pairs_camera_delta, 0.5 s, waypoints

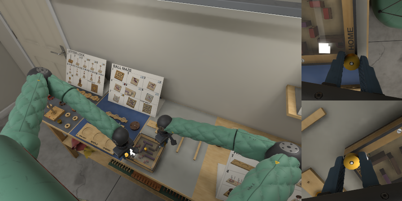R 82 261 1039, 3 68 73, -72 52 -46, 24. L -143 320 996, 4 69 72, -69 54 -48, 24. Base. Camera 989, -4 -68 -73

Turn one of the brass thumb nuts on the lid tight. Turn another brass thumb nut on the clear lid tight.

R: position x=+0 y=+1 z=+0 rotation rx=+1.9 ry=+43.3 rz=+45.8 grip=-24 | L: position x=-1 y=-1 z=+0 rotation rx=+2.7 ry=+43.0 rz=+45.6 grip=-24 | base forward=+0 left=+0 turn_left=+0.0
